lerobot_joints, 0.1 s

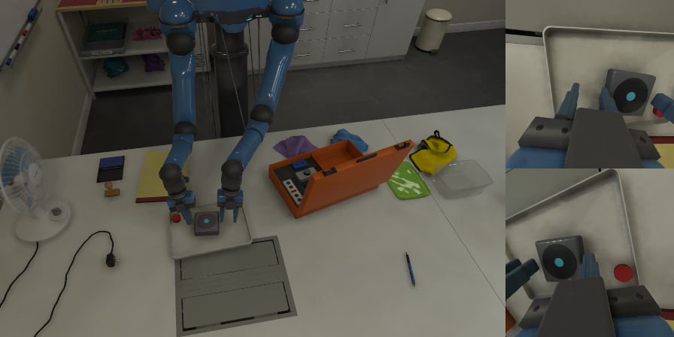R joints 9 28 83 11 -97 -3, 646 -265 48, 27 15 -95, -4 -98 -17, 0. L joints -30 46 52 0 -81 24, 660 -115 47, 24 -14 -96, -12 -99 12, 40. Torso joints 570. Base. Camera 1444 -143 1182, -67 11 -74, 16 99 0
{"right_j1.pos": 9.4, "right_j2.pos": 28.0, "right_j3.pos": 82.9, "right_j4.pos": 11.3, "right_j5.pos": -96.5, "right_j6.pos": -2.9, "right_grip.pos": 0, "left_j1.pos": -29.6, "left_j2.pos": 45.7, "left_j3.pos": 51.6, "left_j4.pos": 0.2, "left_j5.pos": -80.9, "left_j6.pos": 23.6, "left_grip.pos": 42, "t1.pos": 570.4, "forward.pos": 0.0, "left.pos": 0.0, "turn_left.pos": 0.0}

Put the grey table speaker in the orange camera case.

{"right_j1.pos": 9.2, "right_j2.pos": 27.6, "right_j3.pos": 81.9, "right_j4.pos": 11.2, "right_j5.pos": -95.0, "right_j6.pos": -3.0, "right_grip.pos": 1, "left_j1.pos": -29.6, "left_j2.pos": 45.6, "left_j3.pos": 50.0, "left_j4.pos": 0.2, "left_j5.pos": -79.1, "left_j6.pos": 23.6, "left_grip.pos": 42, "t1.pos": 570.4, "forward.pos": 0.0, "left.pos": -0.1, "turn_left.pos": 0.0}
